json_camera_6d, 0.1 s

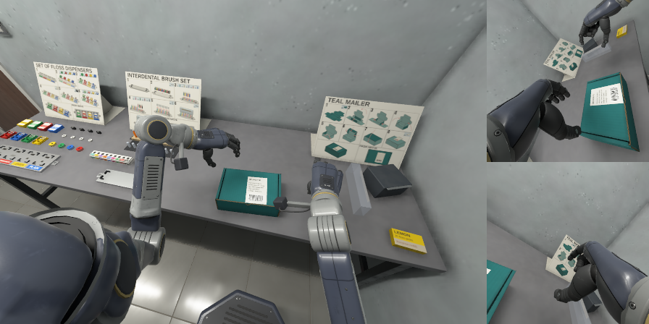R 216 43 571, 18 8 98, 23 -97 4, 48, tips 15 3 124, 15 88 125, 7 43 74, -10 41 66, -21 39 59. L -60 -11 601, 21 50 84, -89 45 -5, 67, tips 15 -6 124, 21 -88 125, 4 -88 125, -13 -88 122, -28 -90 109. Base. Camera 661, 0 -67 -74
{"right": {"position": [0.216, 0.043, 0.571], "rotation": [-0.956, -0.220, 0.194, 0.231, -0.972, 0.038], "gripper": 0.048, "thumb": [0.015, 0.003, 0.124], "index": [0.015, 0.088, 0.125], "middle": [0.007, 0.043, 0.074], "ring": [-0.010, 0.041, 0.066], "little": [-0.021, 0.039, 0.059]}, "left": {"position": [-0.060, -0.011, 0.601], "rotation": [0.399, 0.739, -0.543, -0.893, 0.447, -0.048], "gripper": 0.067, "thumb": [0.015, -0.006, 0.124], "index": [0.021, -0.088, 0.125], "middle": [0.004, -0.088, 0.125], "ring": [-0.013, -0.088, 0.122], "little": [-0.028, -0.090, 0.109]}, "base": [0.000, 0.000, 0.000]}

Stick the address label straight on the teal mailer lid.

{"right": {"position": [0.258, 0.020, 0.547], "rotation": [-0.954, -0.223, 0.202, 0.229, -0.973, 0.004], "gripper": 0.045, "thumb": [0.015, 0.006, 0.125], "index": [0.015, 0.088, 0.125], "middle": [0.007, 0.043, 0.074], "ring": [-0.010, 0.041, 0.066], "little": [-0.021, 0.039, 0.059]}, "left": {"position": [-0.066, -0.044, 0.592], "rotation": [0.582, 0.675, -0.453, -0.777, 0.626, -0.065], "gripper": 0.068, "thumb": [0.015, -0.005, 0.124], "index": [0.021, -0.088, 0.125], "middle": [0.004, -0.088, 0.125], "ring": [-0.013, -0.089, 0.122], "little": [-0.028, -0.091, 0.109]}, "base": [0.000, 0.000, 0.000]}
